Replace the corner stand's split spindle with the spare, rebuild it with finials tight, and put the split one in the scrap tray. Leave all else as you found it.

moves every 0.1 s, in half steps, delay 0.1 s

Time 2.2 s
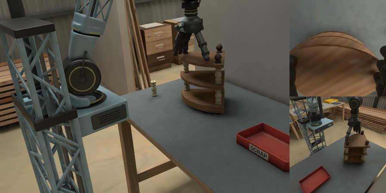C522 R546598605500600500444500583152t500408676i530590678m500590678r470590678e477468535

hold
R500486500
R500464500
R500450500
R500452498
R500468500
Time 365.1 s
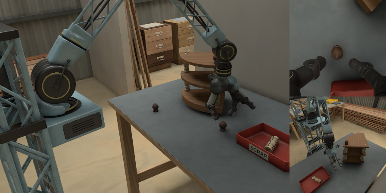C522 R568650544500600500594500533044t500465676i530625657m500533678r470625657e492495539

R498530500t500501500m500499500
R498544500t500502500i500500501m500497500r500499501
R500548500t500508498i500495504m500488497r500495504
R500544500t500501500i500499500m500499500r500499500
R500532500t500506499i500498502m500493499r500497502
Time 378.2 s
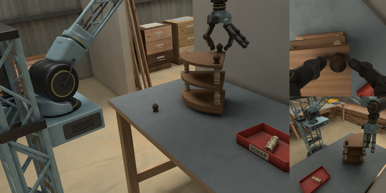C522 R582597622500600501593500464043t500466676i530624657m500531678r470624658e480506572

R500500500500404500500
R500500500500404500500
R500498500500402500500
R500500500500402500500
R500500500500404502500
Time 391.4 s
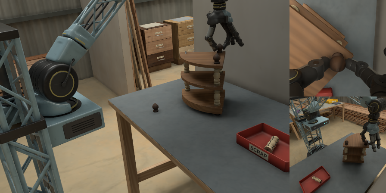C522 R582597622500600500597500524026t500474675i530596676m500523677r470605672e483504568

R498498498500596500500
R498498498500598500500
R500498500500598500500
R500500500500596500500e485514530
R500500500500596500500
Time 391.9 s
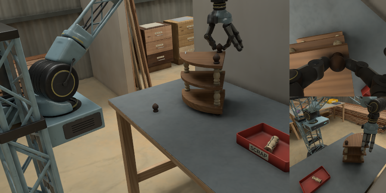C522 R582597622500600501582500443026t500474675i530596676m500523677r470605672e480506573

R498498500500596500500
R500498500500598500500
R498498500500596500500
R498498500500596500500
R498498500500596500500
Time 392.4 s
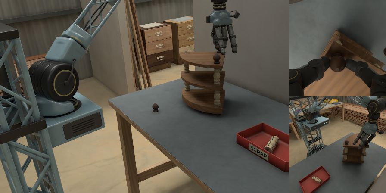C522 R582597622500600501512501401026t500474675i530596676m500523677r470605672e476509580

R498498500500596500500
R498498500500594500500
R500498500500592500500
R500500500500592500500
R500498500500576500500t500507498i500499500m500489497r500502499
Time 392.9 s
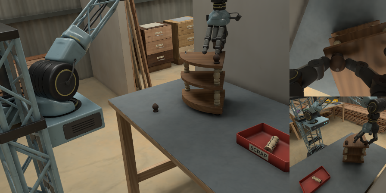C522 R582597622500600501441501419026t500474675i530596676m500523677r470605672e474512585

R498498500500544500500t500501500i500499500m500499500r500501500
Rt500499500i500501500m500501500
Ri500501500
R500500500500482500500t500500499m500501499e502502500
R500500500500448500500t500499500m500501500
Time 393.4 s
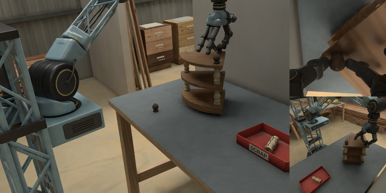C522 R582597622500600501412500452029t500472676i530596676m500524678r470605672e473514587

R500500498500420500500t500496500i500502499m500505500r500502499
R502498498500408500500t500493500i500514492m500506500r500508494
R502498498500406502500t500495500i500520487m500505500r500510493
R500500502500406502500i500520487r500515488
R500500500500406500500i500515489
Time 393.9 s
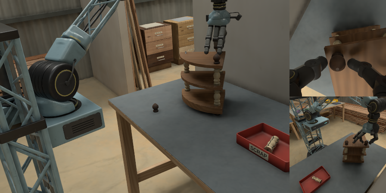C522 R582597622500600500450500413038t500468676i530604672m500529677r470608670e475511583

R498500500502404500500i500510493r500510492e506486483
R500498498502404500500r500506495
R500498500500404500500i500503497
R500498500500404500500
R500500500500404500500i500502498r500503497
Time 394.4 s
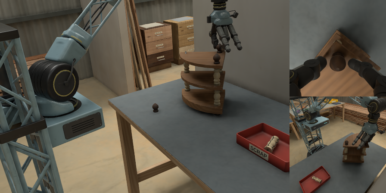C522 R582597622500600500531501405041t500466676i530623658m500531677r470624658e478508578

R500500498502404500500i500503497
R500500498502404500500
R500498500500402500500i500505496
R500500500500402500500
R500500500500404500500i500504497r500504496
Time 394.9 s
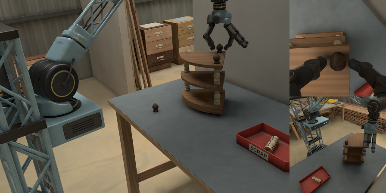C522 R582597622500600500595500468041t500466676i530622660m500531677r470622660e481505572

R500498498500404500500i500501499
R500498500500404500500
R500500502500404500500r500503497e512498483
R500500500500404500500
R500500500500404502500i500502498r500503497
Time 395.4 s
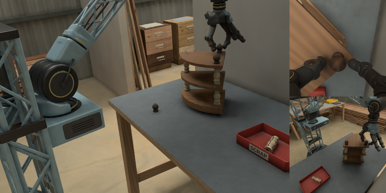C522 R582597622501600500587499550041t500466676i530623658m500531677r470622660e484504566

R500500500500404502500
R500500498502404500500
R498500500502404500500r500503497
R498498498500404500500
R502502500500404500500
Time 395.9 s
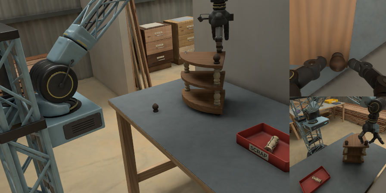C522 R582597622500600501520499598041t500466676i530623659m500531677r470621661e488503560

R502500500500404500500r500503497
R500498500500404500500
R500500500500404500500r500503497
R498500500500402500500r500503497
R500500498500402500500t500501500i500502498r500506495e514502482
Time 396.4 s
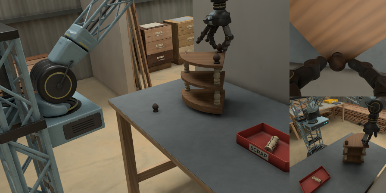C522 R582597622500600501440500580041t500466676i530623659m500531677r470619662e492503554

R500500498502404500500t500502500m500498500
R500500500502404502500t500506499i500499501m500491498r500503497
R500500500500428500500t500501500i500502498m500499500r500503497
R500500500500464500500t500506499i500501499m500493499r500499500
Rt500498501i500503497m500504502r500503498
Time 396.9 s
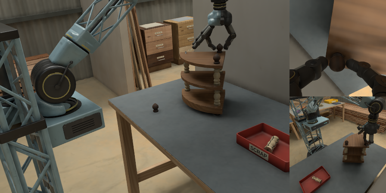C522 R582597622500600501401500512033t500469675i530622660m500526677r470622659e496504549

Ri500504496m500504501
hold
Rt500502500i500504497m500498500
R500498500t500505500m500495500
hold
